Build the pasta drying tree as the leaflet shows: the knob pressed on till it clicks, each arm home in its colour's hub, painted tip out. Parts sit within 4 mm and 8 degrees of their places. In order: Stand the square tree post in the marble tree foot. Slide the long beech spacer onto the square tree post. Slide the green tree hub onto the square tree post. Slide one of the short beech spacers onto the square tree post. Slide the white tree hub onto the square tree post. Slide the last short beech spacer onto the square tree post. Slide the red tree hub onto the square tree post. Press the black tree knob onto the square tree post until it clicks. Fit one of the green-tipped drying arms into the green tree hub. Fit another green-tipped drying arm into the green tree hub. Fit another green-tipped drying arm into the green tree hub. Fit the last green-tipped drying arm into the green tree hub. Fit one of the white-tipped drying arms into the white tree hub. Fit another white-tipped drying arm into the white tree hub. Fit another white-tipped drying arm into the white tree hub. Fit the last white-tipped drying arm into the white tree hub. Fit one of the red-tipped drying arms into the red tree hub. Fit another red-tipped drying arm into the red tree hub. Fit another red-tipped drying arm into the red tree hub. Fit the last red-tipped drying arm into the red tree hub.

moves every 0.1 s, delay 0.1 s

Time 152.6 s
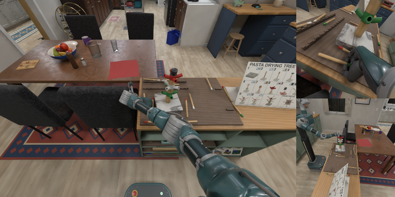C549 R494663376499594535600499506001t518534606i519556608m507544565r490542558l478541553e528606300 E500550

R500484499e508490509
R501471496499501502500e518486513
R502463488498502505500e525488511
R504454479495503510500e532494506
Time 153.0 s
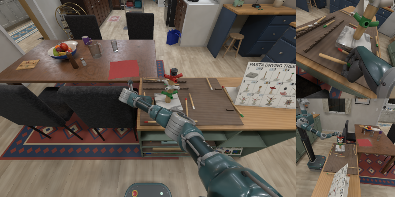C549 R495657376498594534600500506001t518534606i518557608m507544565r490542558l478541553e532603303 E500550

R505450471493503514500t501503499i501496498r500501499e536495504
R506452469492503516500t501504498i501495497m500500499r500501498l500501499e542480511
R505457470492503516500t501505498i501494497e544467516
R505460470492504516500t500506497i501493497m500501498l500501499e543463514
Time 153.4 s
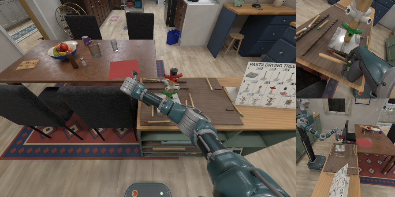C549 R496639366483595527599517502001t518534606i519556608m507544565r490542557l478541552e546599305 E500550

R506458466490505519500t500507497i501493497e542470507
R508454463489505521500t501508496i502492496e543477499
R514454462488505523500e548480493
R522460462488505523500e556478486
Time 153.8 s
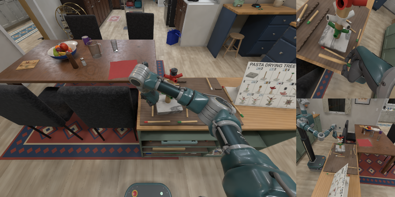C549 R498623352461590518591540493001t517534606i519556608m507545563r490543556l478542551e564587308 E500550

R535471465488505523500e568475475
R546485469488504522500e573479461
R555501476489504521500e570491448
R558513484490504519500
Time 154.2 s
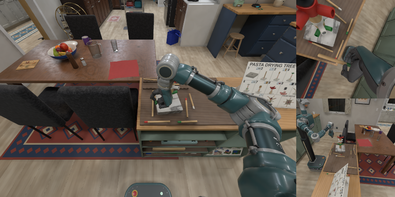C549 R510611338436577508574564479001t518534606i520556608m507545563r490543556l478542551e589578299 E500550

R558520491492503516500t501507497
R549520499494502512500t500505498i499495498r499501499l500500499
R531519510496501508500t500504498i499496498m500499501l501500500
R513515516r500500501
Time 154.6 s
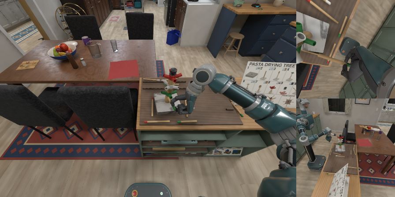C549 R531617334421561504557576468001t518534606i520556608m507545563r490543556l478542551e607578278 E500550

R502509512m500499502l501499501
Rt501504498
hold
R500499498500501500500
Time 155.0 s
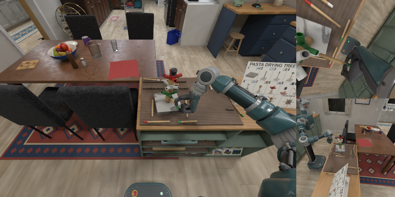C549 R535621338419558502554577466001t518534606i518556608m507544564r490543557l478541552e607580277 E500550

hold
hold
R498499500502501499500
R497499501503502499500
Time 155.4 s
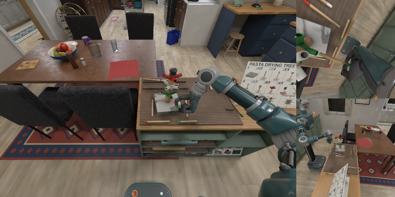C549 R535621338418558503553577466001t518534606i518556608m507544565r490543557l478541552e607580277 E500550

R498500503503502499500
R499501505
R499502506
R498503505
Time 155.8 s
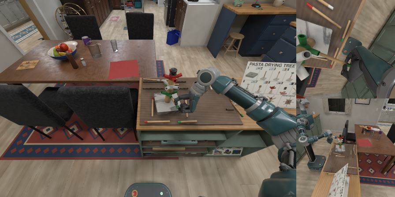C549 R535621340419559507554578467001t518534606i518556608m507544565r490543557l478541552e607580278 E500550

R498502503
hold
hold
hold
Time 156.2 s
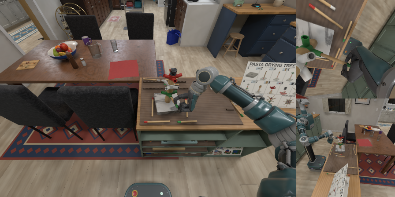C549 R534622342419559507554578467001t518534606i518556608m507544565r490543557l478541552e606580279 E500550

R499502504501500500500
R498505509
R498507512501499500500
R499506511501498500500
R500503506
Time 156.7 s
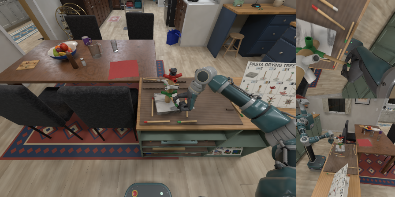C549 R534624345419558507554578468001t518534606i518556608m507544565r490543557l478541552e605581280 E500550

hold
R499499499
hold
hold
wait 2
